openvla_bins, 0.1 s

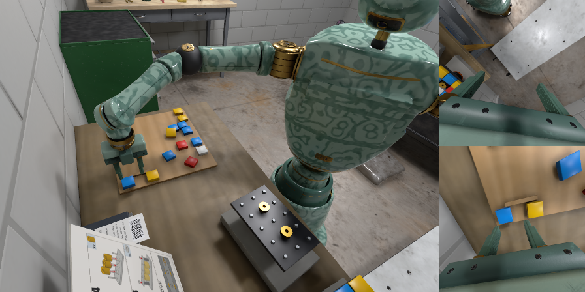R -270 80 708, -7 75 66, 90 -24 36, 50. L 583 212 381, -7 74 67, 91 32 -25, 110. Base. Camera 625, 7 -74 -67

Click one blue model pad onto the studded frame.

124 128 129 128 128 128 116 128 128 128 128 128 128 255 128 128 128
